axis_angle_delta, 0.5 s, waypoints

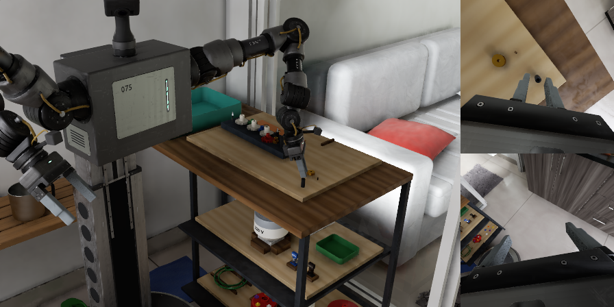R 408 -393 367, 62 34 -71, 60 -78 15, 110. L 333 514 77, 27 16 -95, 53 -85 0, 30. Base. Camera 1281 -852 943, -62 65 -44, 72 69 0

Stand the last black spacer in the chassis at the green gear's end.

right position: 0.0 0.0 0.0
left position: 0.3 -0.4 -2.5; rotation: 0.02 0.03 -1.00 2.9
base: 0.0 0.0 0.0
